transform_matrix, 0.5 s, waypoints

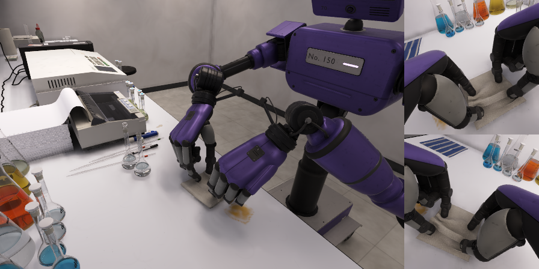R 847 28 29, -10 33 -94, 98 17 -5, 13, tips 27 55 217, 27 113 219, 11 76 126, -17 71 113, -37 69 102. L 836 133 27, -1 -34 -94, -100 -4 3, 18, tips 26 -50 218, 27 -112 219, 11 -76 127, -17 -70 114, -37 -70 102. Camera 1256 593 583, -50 -71 -50, -83 56 4
right matrix: -0.144 0.984 -0.103 0.847 0.929 0.171 0.329 0.028 0.341 -0.048 -0.939 0.029; gripper: 0.013; thumb: 0.027 0.055 0.217; index: 0.027 0.113 0.219; middle: 0.011 0.076 0.126; ring: -0.017 0.071 0.113; little: -0.037 0.069 0.102
left matrix: 0.046 -0.999 -0.012 0.836 -0.939 -0.039 -0.342 0.133 0.341 0.026 -0.940 0.027; gripper: 0.018; thumb: 0.026 -0.050 0.218; index: 0.027 -0.112 0.219; middle: 0.011 -0.076 0.127; ring: -0.017 -0.070 0.114; little: -0.037 -0.070 0.102

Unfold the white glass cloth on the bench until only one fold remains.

right matrix: -0.140 0.983 -0.114 0.855 0.928 0.171 0.331 0.030 0.345 -0.060 -0.937 0.029; gripper: 0.000; thumb: 0.029 0.088 0.208; index: 0.032 0.082 0.210; middle: 0.012 0.076 0.116; ring: -0.017 0.072 0.103; little: -0.037 0.071 0.094
left matrix: 0.057 -0.998 -0.026 0.844 -0.938 -0.044 -0.343 0.133 0.341 0.044 -0.939 0.025; gripper: 0.012; thumb: 0.027 -0.058 0.216; index: 0.027 -0.106 0.218; middle: 0.011 -0.076 0.128; ring: -0.017 -0.071 0.114; little: -0.037 -0.068 0.103
